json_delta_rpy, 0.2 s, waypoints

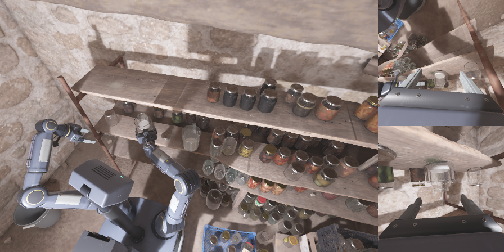R 493 115 122, 79 56 -26, -57 82 0, 98. L 317 375 174, 47 -33 -82, 57 82 0, 95. Camera -158 -343 995, 64 16 -75, 25 -97 0

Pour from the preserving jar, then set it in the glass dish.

{"right": {"position": {"x": -2.6, "y": -2.1, "z": 0.4}, "rotation": {"roll": -0.1, "pitch": 0.1, "yaw": 0.0}}, "left": {"position": {"x": 0.1, "y": 0.1, "z": 0.0}}}
